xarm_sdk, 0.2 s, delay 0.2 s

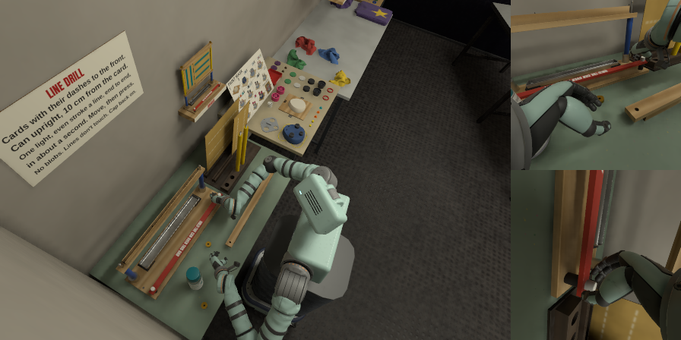R 523 -127 70, 22 -68 -70, 95 32 -2, 31, tips 12 18 104, 18 64 105, 4 60 105. L 357 168 91, -6 -62 -79, -100 9 0, 30, tips 12 -18 104, 18 -60 105, 4 -61 105. Base. Camera 177 517 1481, 14 -53 -84, -91 -40 10
right.set_servo_cartesian([522.6, -126.7, 69.5, -178.5, 45.5, 109.7])
right.set_gripper_position(330)
right.move_thumb(12.4, 18.4, 104.1)
right.move_index(18.1, 64.2, 105.0)
right.move_middle(3.6, 60.2, 105.2)
left.set_servo_cartesian([356.7, 167.5, 91.5, 179.9, -38.2, -95.1])
left.set_gripper_position(319)
left.move_thumb(12.5, -17.7, 104.1)
left.move_index(17.8, -60.2, 105.0)
left.move_middle(3.6, -60.9, 104.9)
base.move(0.0, 0.0, 0.0)

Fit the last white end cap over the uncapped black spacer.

right.set_servo_cartesian([520.1, -121.0, 91.6, -178.3, 43.7, 109.9])
right.set_gripper_position(265)
right.move_thumb(12.4, 22.3, 104.1)
right.move_index(17.7, 57.3, 105.0)
right.move_middle(3.6, 55.1, 105.2)
left.set_servo_cartesian([356.5, 167.3, 91.6, 179.9, -38.1, -95.1])
left.set_gripper_position(321)
left.move_index(17.9, -60.2, 105.0)
left.move_middle(3.5, -61.7, 105.1)
base.move(-0.1, 0.1, 0.0)
